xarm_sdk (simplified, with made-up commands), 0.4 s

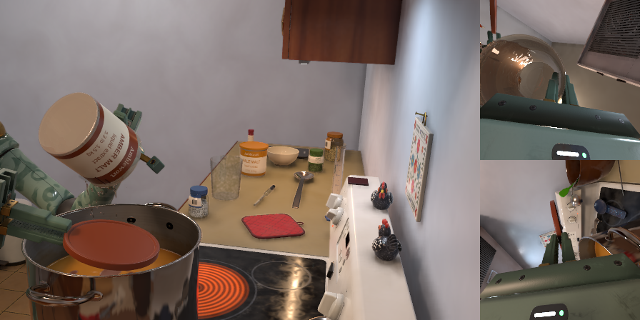R 577 -281 361, 95 19 -26, -25 -4 -97, 9. L 550 -33 458, 32 -81 49, 19 56 81, 8. Base. Camera 914 -835 635, -17 95 -27, 98 19 4
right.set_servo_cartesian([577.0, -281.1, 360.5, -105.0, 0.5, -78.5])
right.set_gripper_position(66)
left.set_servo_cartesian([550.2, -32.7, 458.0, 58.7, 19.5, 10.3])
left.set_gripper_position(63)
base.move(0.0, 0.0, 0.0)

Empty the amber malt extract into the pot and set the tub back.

right.set_servo_cartesian([577.1, -281.2, 360.6, -105.0, 0.5, -78.5])
right.set_gripper_position(0)
left.set_servo_cartesian([550.5, -30.1, 458.5, 57.2, 20.1, 9.8])
left.set_gripper_position(0)
